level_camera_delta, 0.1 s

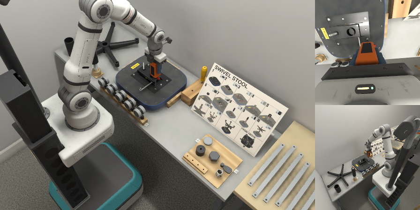R -9 1061 1073, 0 100 0, 70 0 -71, 42. Base. Camera 1965, 0 79 62, 100 0 0

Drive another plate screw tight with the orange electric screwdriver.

R499506500500500500490 B500500500
